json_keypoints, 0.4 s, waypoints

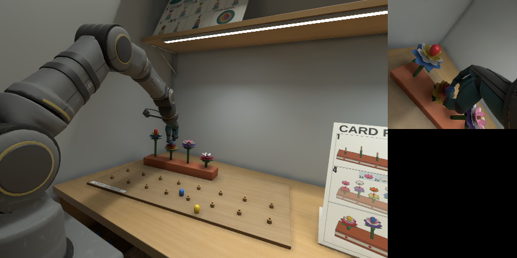R 622 178 117, -2 0 -100, 97 24 -2, 5, tips 14 26 90, 16 49 91, 6 38 53. Base. Camera -11 -340 314, 83 54 -16, 55 -83 5
{"arm": {"points": [624.0, 178.8, 237.0, 609.5, 175.3, 117.3, 633.9, 181.2, 116.8], "thumb": [14.0, 25.9, 90.4], "index": [15.7, 49.4, 91.2], "middle": [5.5, 38.0, 52.9]}, "base": [0.0, 0.0, 0.000]}

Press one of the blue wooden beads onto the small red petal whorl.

{"arm": {"points": [622.9, 178.6, 225.1, 610.4, 175.5, 105.4, 629.8, 180.3, 104.9], "thumb": [18.3, 49.3, 75.4], "index": [20.0, 29.0, 75.8], "middle": [5.5, 38.0, 52.8]}, "base": [0.1, 0.0, 0.000]}
